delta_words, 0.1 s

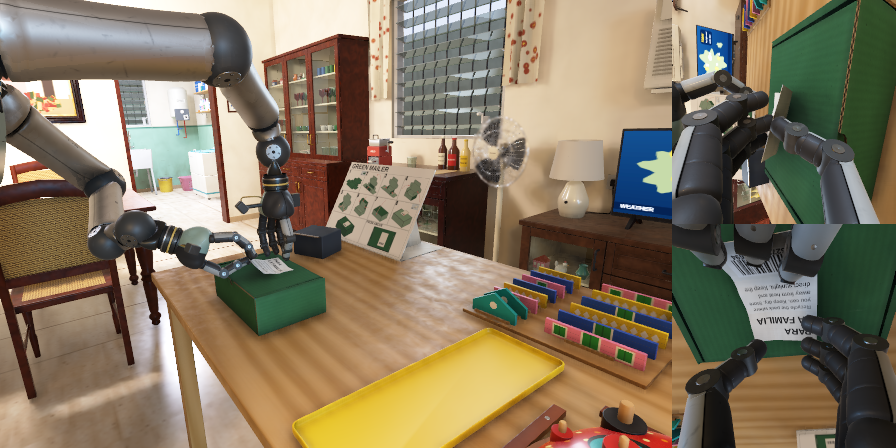R -143 286 879, 0 100 0, -56 0 83, 33, tips 0 -27 145, 23 25 146, 0 24 146, -23 25 146. L -213 291 819, 88 42 22, -36 89 -27, 0, tips 0 -4 139, 23 -23 146, 0 -15 144, -23 -23 147. Base. Camera 411, -1 25 97, 100 4 0

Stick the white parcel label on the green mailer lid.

R left 3 down 16 near 3 open 1t500499500i500499500m500500500r500500500 L up 1t500500499i500500500m500501500r500500500 B500500500
